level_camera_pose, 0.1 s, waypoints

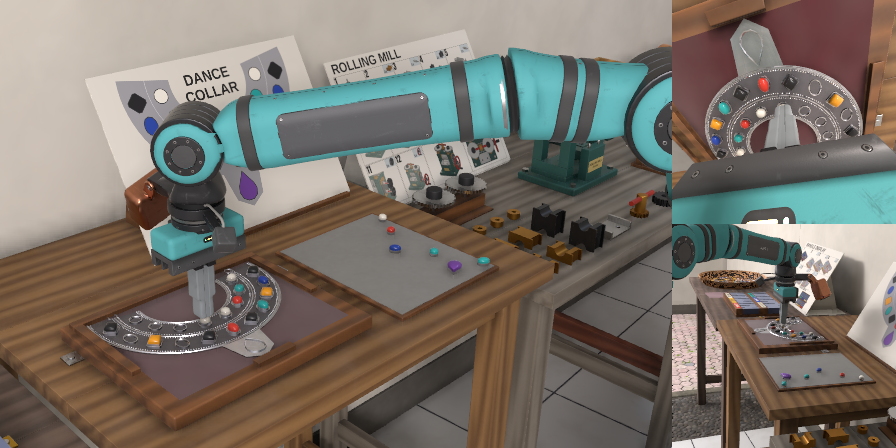R -167 579 973, 0 100 0, -73 0 -69, 0. Camera 1450, 0 43 90, 100 -1 0
R458645493500600500427500431000

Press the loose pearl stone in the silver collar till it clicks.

R458649493500600500427500431000
